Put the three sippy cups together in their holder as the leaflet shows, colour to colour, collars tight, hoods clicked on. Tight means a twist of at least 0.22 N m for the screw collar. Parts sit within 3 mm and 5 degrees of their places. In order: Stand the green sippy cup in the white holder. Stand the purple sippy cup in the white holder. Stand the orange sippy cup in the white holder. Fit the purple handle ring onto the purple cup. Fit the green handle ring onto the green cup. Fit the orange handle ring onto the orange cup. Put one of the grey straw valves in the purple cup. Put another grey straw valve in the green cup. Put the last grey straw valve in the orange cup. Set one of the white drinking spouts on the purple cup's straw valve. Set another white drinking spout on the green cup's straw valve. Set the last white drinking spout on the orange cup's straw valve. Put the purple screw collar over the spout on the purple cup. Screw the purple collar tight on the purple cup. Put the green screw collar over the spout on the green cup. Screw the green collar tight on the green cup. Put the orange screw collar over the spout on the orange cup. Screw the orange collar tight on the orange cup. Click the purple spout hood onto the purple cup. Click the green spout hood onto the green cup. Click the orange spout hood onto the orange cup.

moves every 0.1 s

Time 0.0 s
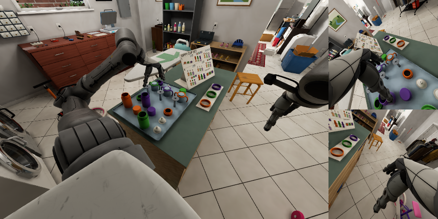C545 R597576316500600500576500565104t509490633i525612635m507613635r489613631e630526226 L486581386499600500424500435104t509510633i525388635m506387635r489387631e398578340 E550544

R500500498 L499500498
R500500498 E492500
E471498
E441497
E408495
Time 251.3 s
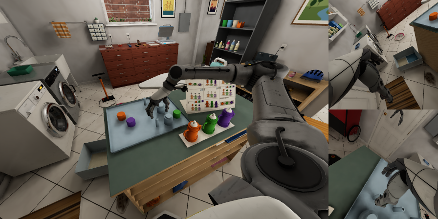C540 R490605367501600499410500457079t511503634i526598635m507599635r489544572e592545349 L341583252500600499545500411104t509510633i525388635m506387635r489387631e366580157 E473540

R447507514501501501500
R448507515
R449507515
R449509514501501501500e448511513
R450513514e448510509
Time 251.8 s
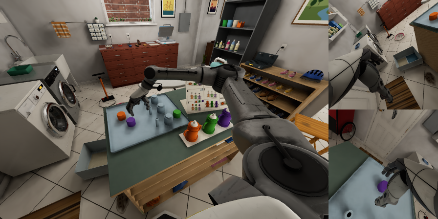C540 R464608374501600499410500457079t511503634i526598635m507599635r489544572e564551359 L341582252500600499545500411104t509510633i525388635m506387635r489387631e366580157 E473540

R453519514502501501500
R462529511
R474535508
R488531504501501501500
R498521501
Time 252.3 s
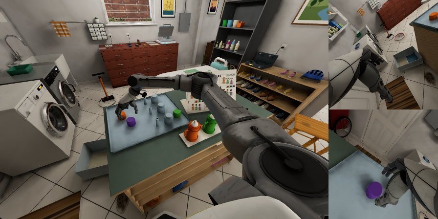C540 R443622380501600499409500458079t511503634i526598635m507599635r489544572e544560360 L342582252500600499545500411104t509510633i525388635m506387635r489387631e366579157 E473540

R503513500
R502507499
R501503500
R501501500
hold
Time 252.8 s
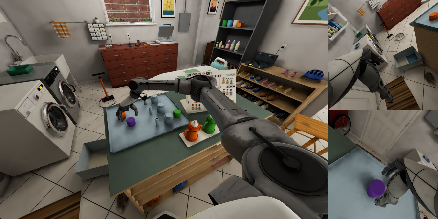C540 R443626380500600500409500459079t511503634i526598635m507599635r489544572e544562360 L341582252500600500545500411104t509510633i525388635m506387635r489387631e366579157 E473540

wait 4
R502499500
hold
hold
R502499499
hold
R501504499t501505500i500495500m500496500
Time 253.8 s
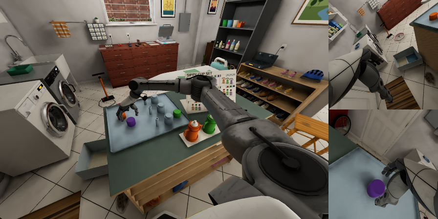C540 R443626380500600500409500459079t511503634i526598635m507599635r489544572e545562360 L341582252500600500545500411104t509510633i525388635m506387635r489387631e366579157 E473540

R501513500t501506500i500493500m500495500e496506498
R502518500t501506500m500495500e495510498
R502517500t500501500i500498500m500499500e496510498
R502512499t501512500i500493501m500494500r500500499e496508499
R501505499t500501500i500497500m500499500r500500499e497504499
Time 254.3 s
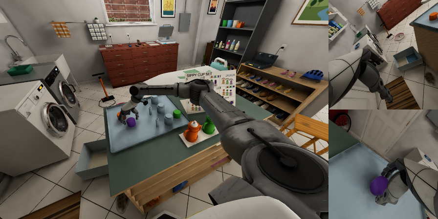C540 R443635380500600500409500459066t512510634i526591635m507593635r489544572e543567359 L341583252500600500545500411104t509510633i525388635m506387635r489387631e366580157 E473540

R501501499t501503500i500495500m500496500r500500499e496501500
Rt500502500i500495500m500495500r500500501
Rm500495500r500500501
Rt501504500i500495500m500495500
Rt500499500i500501500m500495500
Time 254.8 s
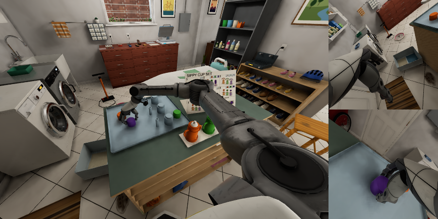C540 R443635380500600500409500459054t513515634i526585636m507586635r489544572e543567359 L341583252500600500545500411104t509510633i525388635m506387635r489387631e366580157 E473540

Rm500495500
Rm500495500
Rt501517498i499491499m500494498r500500498
Rt503535492i499482497m500487496r500500497
R503493499t505547485i498477495m499481493r500500497
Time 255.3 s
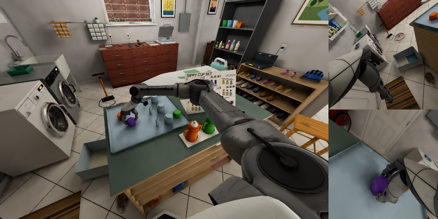C540 R443635380500600500409500459051t513516634i526583635m507583635r489544570e543567359 L341583252500600500545500411104t509510633i525388635m506387635r489387631e366580157 E473540

R506481499t504545486m499480493r500500497
R516470500t505545485i497475494m499477492r500500497
R532462500t505545485m500477493r500500497
R547462500t505545485r500500497
R557468500t505545485m500478493r500501497e551479496
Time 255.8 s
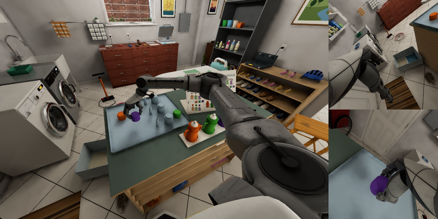C540 R456620381500600501409500459049t513517634i526583635m507582635r489544565e558559360 L342583252500600500545500411104t509510633i525388635m506387635r489387631e366580157 E473540

R562474500t505546484r500501497e553481492
R564477500t505546484r500501497e552483489
R564478500t505546484e550483485
R564479500t505545484r500501498e549484481
R565479500499499500500t504545484e546484479
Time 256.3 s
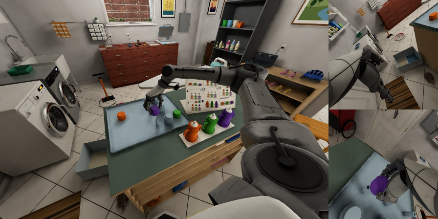C540 R488608381499600501409500459049t513517634i526583635m507582635r489545561e587548352 L341583252500600500545500411104t509510633i525388635m506387635r489387631e366580157 E473540

R565479500t504545484r500502499e544484476
R565478501t504545485e539482475
R565479500t504545485
R564479500t504545485
R564478500t504545484
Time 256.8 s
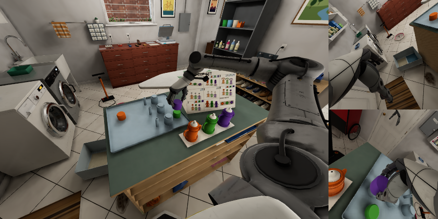C540 R522596381499600501409499458049t513517634i526583635m507582635r489547560e609538337 L341582252500600500545500411104t509510633i525388635m506387635r489387631e366580157 E473540

R565479500t504545484
R564479500t504545484
R564479500t504545485
R564479500t504545485
R564479500t504545485
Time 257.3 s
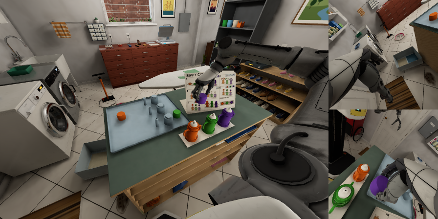C540 R556585381499600501409499458049t513517634i526583635m507582635r489547560e622529321 L341582253500600500545500411104t509510633i525388635m506387635r489387631e365580157 E473540

R565479500t504545484
R565483500t504545484
R566489500t504545485
R562504499t504545485
R555524499t504545485
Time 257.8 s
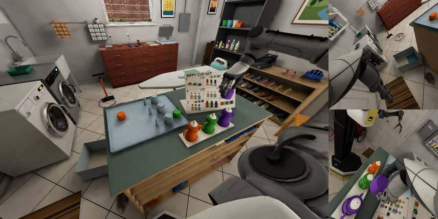C540 R590580382499600501409499458049t513517634i526583635m507582635r489547560e627524311 L341582253500600500545500411104t509510633i525388635m506387635r489387631e365580157 E473540

R541539500t504545485
R524548500t504545485
R510544499t504545485
R503530498t504545485
R500515498t504545485
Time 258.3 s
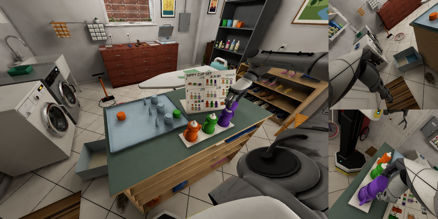C540 R602601382499600500409499458049t513517634i526583635m507582635r489547560e627529313 L341582253500600499545500411104t509510633i525388635m506387635r489387631e365580157 E473540

R500507498t504545485
R500503498t504545485
R500501499t504545485
Rt504545485
Rt504545485
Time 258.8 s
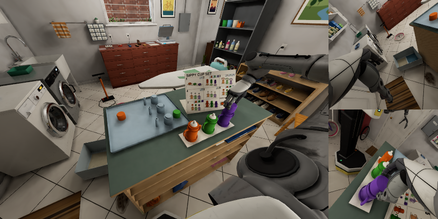C540 R602603382500600500409500458049t513517634i526583635m507582635r489547560e627529314 L341582253500600499545500411104t509510633i525388635m506387635r489387631e365580157 E473540

Rt504545485
Rt504545485
Rt504545485
R499499498t504545485
Rt504545485
Rt504545485
Rt504545485
Rt504545485
Rt504545485
R499499500t504545485
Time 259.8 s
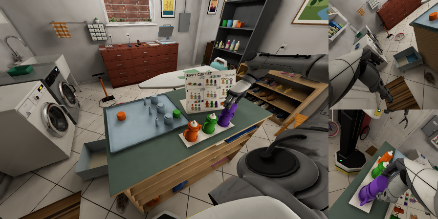C540 R602603382500600500409500458049t513517634i526583635m507582635r489547560e627529314 L341582253500600500545500411104t509510633i525388635m506387635r489387631e365580157 E473540

R499499501499500500500t504545485
R499500500t504545485
Rt504545485
R501502499t504545485
R501504499t504545485
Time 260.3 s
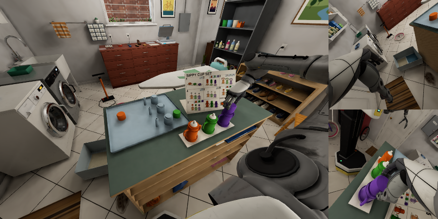C540 R602604382500600499409499458049t513517634i526583635m507582635r489547560e626530315 L341582253500600500545500411104t509510633i525388635m506387635r489387631e365580157 E473540

R500505499t504545485
R500505499t504545485
R500506498t504545485
R500508499t504545485e498500503
R501510499t504545485
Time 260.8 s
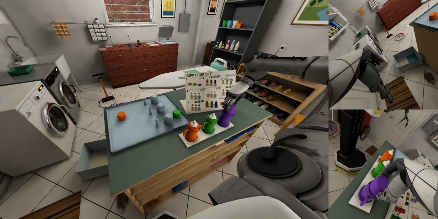C540 R602606383500600500409500458049t513518634i526583635m507582635r489547560e627530316 L341583253500600500545500411104t509510633i525388635m506387635r489387631e366580158 E473540

R501512499t504545485
R501513499t504545485
R501511500t505546484
R501513499t505546484
R501513499t505546485
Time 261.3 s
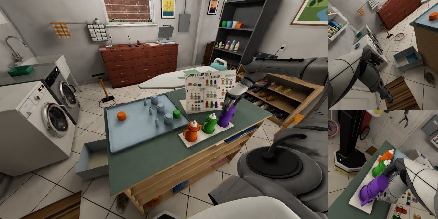C540 R602608383499600500409499458049t513516634i526581635m507581634r489547560e626531317 L341583253500600500545500411104t509510633i525388635m506387635r489387631e366580158 E473540

Rt505547485i498477495
Rt505547485
Rt505547485
Rt505547485
R501509500500495499500t505547485
R501505499500489499500t505547485
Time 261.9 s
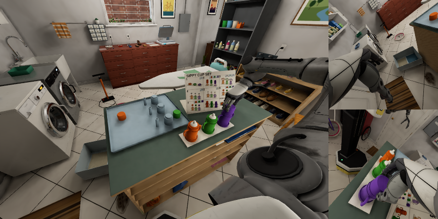C540 R602608383500600500411500454049t513516634i527581635m507581634r489547560e626531317 L341583253500600500545500411104t509510633i525388635m506387635r489387631e366580158 E473540

R502504499499484500500t505547485
R502504499499483500500t505545486i497478495m499481494
R501505499500487499500t502522496i498489498m500490498
R501505499500493499500t500499500i500499500m500499500
R502504499500497499500i501500500m501500500
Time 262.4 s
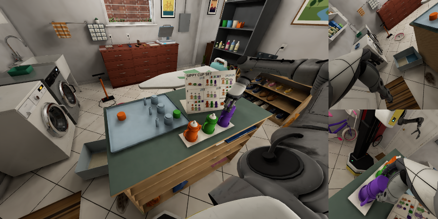C540 R602608382499600499423499437052t513514634i527582635m506582634r489547560e624534320 L341583253500600500545500411104t509510633i525388635m506387635r489387631e366580158 E473540

Ri501501500m500501500
Rt500501500i500501500
R500501499t500500499i499502500m500501500
Rt499496500i499505500m500505500r500499501
Rt499493500i499510500m500510501r500498505
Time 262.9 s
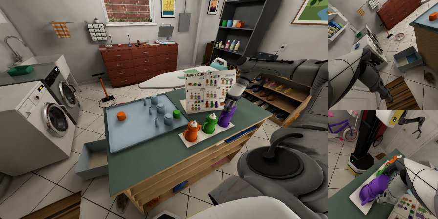C540 R602609382500600499423500436058t512512633i526586635m507586634r489546561e624534320 L341583253500600500545500411104t509510633i525388635m506387635r489387631e365580157 E473540

Ri499510500m500513501r500497507
Rt500497500i499505500m500507501r500497507
Rm500501500r500499506
R500493499t500499500i500502500m500501500
R498481499t499496500i500505500m500504500
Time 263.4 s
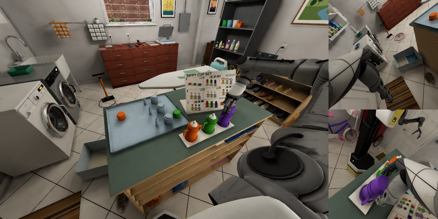C540 R602607382500600499423500436072t511507634i525595635m507595635r489544570e624534320 L341583253500600499545500411104t509510633i525388635m506387635r489387631e365580157 E473540

R492468501500502500500m500504500r500500501
R482459503500505500500
R469465506500509500500
R456480509500513500500
R449496512500514500500
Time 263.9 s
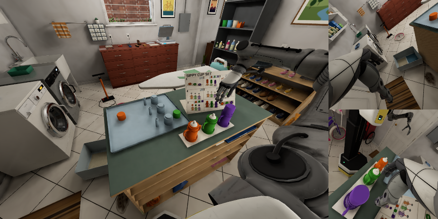C540 R586592386501600499414500449079t511504634i525599635m507599635r489543571e624530319 L341583253500600500545500411104t509510633i525388635m506387635r489387631e365580157 E473540

R448508512500515500500
R448516512501515501500
R449520511501515501500e491507514
R450521511501514501500e489507515
R450521511501514501500
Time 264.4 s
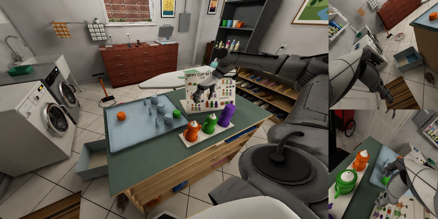C540 R558601393501600499404501474079t511504634i525599635m507599635r489543571e619534326 L341583253500600499545500411104t509510633i525388635m506387635r489387631e365580157 E473540

R450522511501515501500
R450521511502515501500
R450522511502514501500
R451524511501514501500
R456528510501513500500
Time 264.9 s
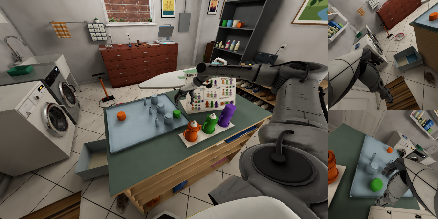C540 R532613399501600498400501500079t511504634i525599635m507599635r489544571e611541336 L341583253500600499545500411104t509510633i525388635m506387635r489387631e366580157 E473540

R463533508502511500500
R475532504502507501500e486513512
R490526501
R499516500
R502510499
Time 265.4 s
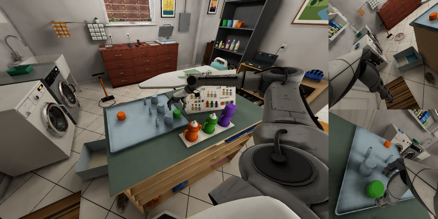C540 R523626401500600499400500509079t511504634i525599635m507599635r489544571e605547342 L341582252500600500545500411104t509510633i525388635m506387635r489387631e366580157 E473540

R501505499
hold
hold
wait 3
R502500499
R502500500
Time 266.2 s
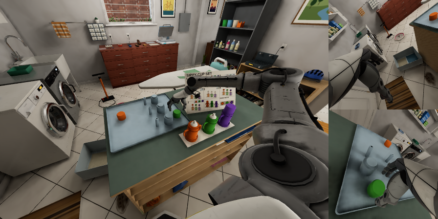C540 R523627401500600500400500509079t511504634i525599635m507599635r489544571e605548342 L341582252500600500545500411104t509510633i525388635m506387635r489387631e366580157 E473540

hold
hold
hold
R501508499500501500500t501505500i500495500m500496500
R501517500t501506500i500494500m500495500
R501518500t501506500i500494500m500495500
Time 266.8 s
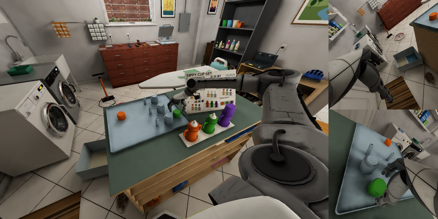C540 R523630402500600500400500510072t511507634i525595635m506596635r489544571e604550342 L341582252500600500545500411104t509510633i525388635m506387635r489387631e366580157 E473540

R501514500t501505500i500495500m500495500
R501508499501501500500t501505500i500494500m500495500
R501503499t501505500i500494500m500495500
R501500499t501505500i500495500m500495500
Rt501504500i500495500m500495500
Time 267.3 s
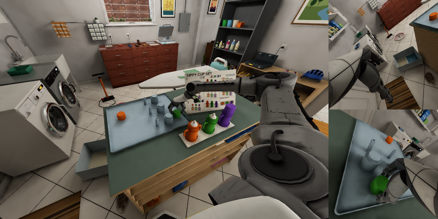C540 R523635402500600500401500510057t513514634i525586635m506588635r489544571e604552342 L341582252500600500545500411104t509510633i525388635m506387635r489387631e366580157 E473540

Rt501504500i500495500m500495500
Rt500499500i500501500m500495500
Ri500501500m500495500
Rt500507500i500497500m500497499
Rt502526496i499487499m500490497r500500498
Rt504542488i498479496m500483494r500500497
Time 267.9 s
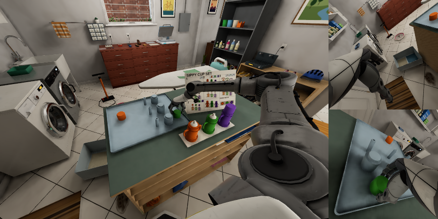C540 R523635402500600500401500510051t513516634i526584635m506583635r489544571e604552342 L341582252500600500545500411104t509510633i525388635m506387635r489387631e366580157 E473540

R500497499t505545485i498477495m500479493r500500497
R501488497t505545485i498475494m499477493r500500497
R503476494t504544485r500500497
R507465486t505544485r500500497
R511459478t505545484r500500497
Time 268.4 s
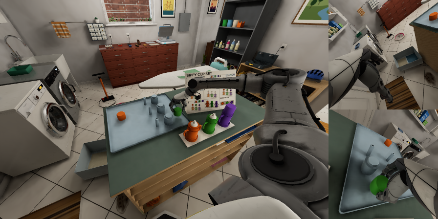C540 R525626399500600501401500510049t513518634i526584635m506583635r489544566e608547339 L341582252500600499545500411104t509510633i525388635m506387635r489387631e366580157 E473540

R516459471t505545484r500501497e521472479
R519463466t505545484r500501497e523471474
R521466463t505544485
R524468463499499500500t504544485r500501498
R529468466t504544485
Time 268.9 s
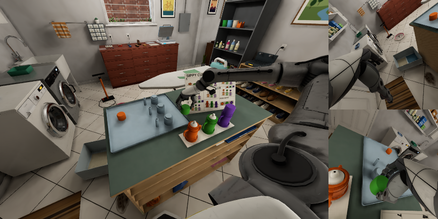C540 R535607382500600501401500510049t513518634i526584635m506583635r489545562e621532323 L341583253500600500545500411104t509510633i525388635m506387635r489387631e366580157 E473540

R532468471t504545484r500501499
R536468476t504545484r500501499
R540468481t504545484
R543470486t504544484i497475494
R545474490t504544484
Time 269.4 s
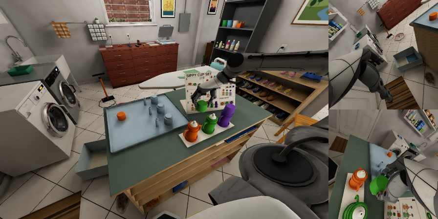C540 R554590370500600501400500510049t513518634i526584635m506583635r489546560e630519302 L341583253500600500545500411104t509510633i525388635m506387635r489387631e365580157 E473540

R545490492498499500500t504544485
R541509494t504544485
R528527496t504544485
R513537498t504545485
R504531499500500500500t504545485
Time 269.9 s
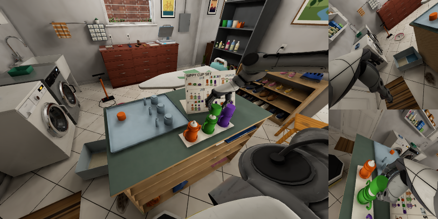C540 R571597367500600500400500509049t513518634i526584635m506583635r489546560e631517296 L341583253500600500545500411104t509510633i525388635m506387635r489387631e365580157 E473540

R501519499t504544485
R501510498t504544485
R501505499t504544485
Rt504544485
R500500499t504544485
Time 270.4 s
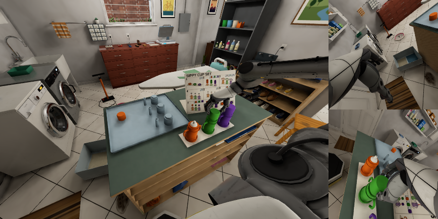C540 R571604367500600500400500509049t513518634i526584635m506582635r489546560e631518297 L341583253500600500545500411104t509510633i525388635m506387635r489387631e365580157 E473540

Rt504544485
Rt504544485
Rt504544485
R501499500t504544485
R502500501t504544485
R501500501t504544485
R500501500t504544485
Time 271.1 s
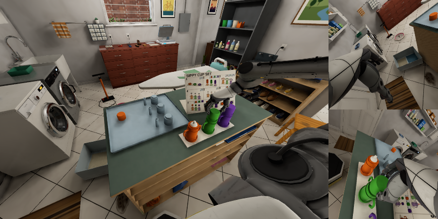C540 R571604368500600500400500509049t513518634i526584635m506582635r489546560e631518298 L341583253500600500545500411104t509510633i525388635m506387635r489387631e365580157 E473540

R500502499t504544485
R501504499t504544485
R501505499t504544485m500478493
R500505499t503544485
R500505499t503544485
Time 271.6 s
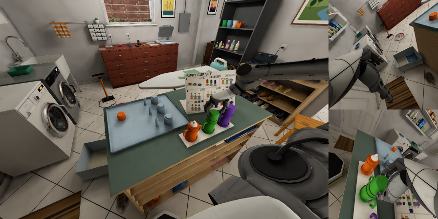C540 R572606368500600500400500509049t513518634i526584635m506583635r489546560e631519299 L341583253500600500545500411104t509510633i525388635m506387635r489387631e365580157 E473540

R500505499t503544485
R501507499t503544485
R501509499t503545485
R501511499t503545485
R501513499t505545485i497476495
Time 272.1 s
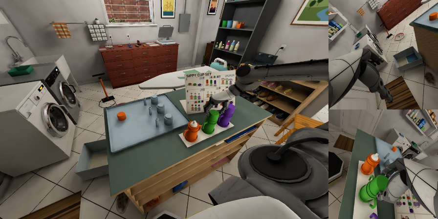C540 R572607369500600501400500509049t513518634i526583635m507582635r489546560e631519300 L341583253500600500545500411104t509510633i525388635m506387635r489387631e366580158 E473540

R501514499t505545485
R501514499t505545485
R502501501500500500500t505545485
R502501500499500500500t505545485
R501502500t505545485m500478493
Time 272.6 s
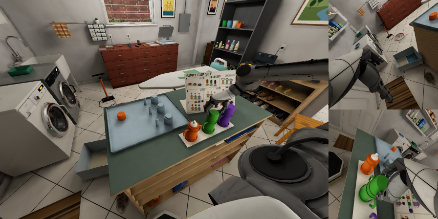C540 R572607369500600501400500509049t513518634i526583635m506582635r489546560e631519299 L341583253500600500545500411104t509510633i525388635m506387635r489387631e365580158 E473540

Rt505545485
Rt505545484
Rt505545484
Rt503533492i498483497m499484496
R500502498499499500500t501510499i499495500m500495499
R500501498t500499500i500501500m500501500
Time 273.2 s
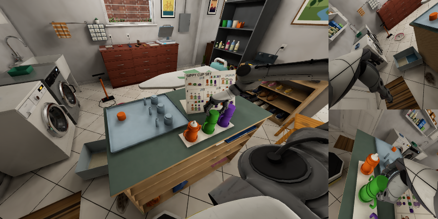C540 R571607368499600500400499509050t513517634i526583635m507582635r489546560e631519299 L341583253500600500545500411104t509510633i525388635m506387635r489387631e365580158 E473540

R501501499500499500500
R501501499i500501500m500501500
Rt500501500i500501500m500501500
Rt500498500i500503500m500503500
Rt499493500i500507500m500507500r500499504
Rt499491500i500509500m500510500r500499506
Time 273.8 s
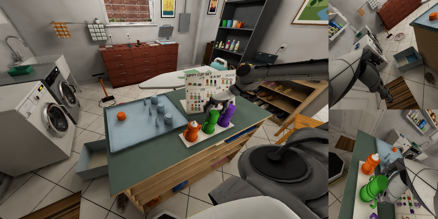C540 R572607368499600500400499508059t512513634i526588636m507587635r489546561e631519299 L341583253500600500545500411104t509510633i525388635m506387635r489387631e365580157 E473540

Rt499494500r500499506
R500499499t500500499i500501500m500501500r500499506
R499490499t500499500i500502500m500502500r500499505
R498478499t499496500i500506500m500505500r500499504
R490465501i500505500m500505500
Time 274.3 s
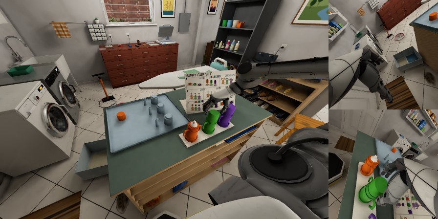C540 R571605368499600500400499508071t512508634i526595636m507594635r489544570e631518298 L341583253500600499545500411104t509510633i525388635m506387635r489387631e365580157 E473540

R478455503
R462460506500499500500 L500500499
R448473509
R439489511500499500500
R436501512500499500500
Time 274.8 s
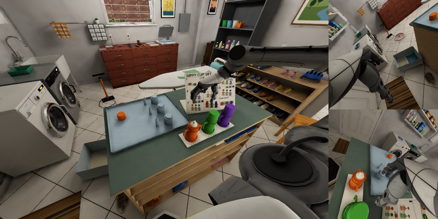C540 R549587372500600500400500507079t511504634i526599636m507598635r489544571e628522307 L341583253500600500545500411104t509510633i525388635m506387635r489387631e365580157 E473540

R436509511
R436512510
R436512510501499501500e468521547
R436512510e463521546
R436513510501499501500e457522545
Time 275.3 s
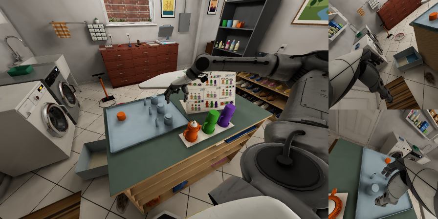C540 R514592378501600499400501505079t511504634i526599636m507598635r489544571e612534333 L341583253500600499545500411104t509510633i525388635m506387635r489387631e366580157 E473540

R437514510501499501500
R437513511
R437513511501499501500
R437514510
R437514510501499500500e442516525
